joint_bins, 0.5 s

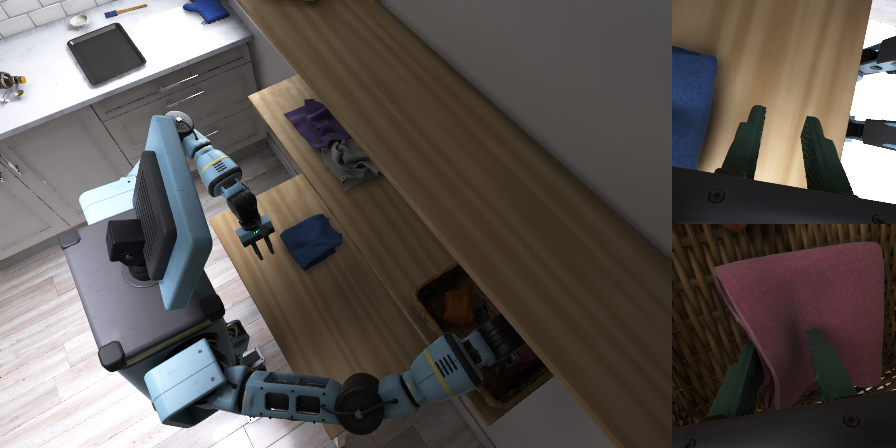R joints 100 44 -61 43 66 -93 -97, 612 -534 1192, 32 -6 -95, 95 3 32, 38. L joints 89 54 -110 132 72 -46 -11, 288 124 933, 0 -46 -89, -100 0 0, 31. Torso joints 517. Base. Camera 158 -553 2236, 26 43 -87, 85 -53 -1

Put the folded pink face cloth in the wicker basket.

136 139 130 155 120 121 141 101 128 128 128 128 128 128 128 71 128 128 128 128
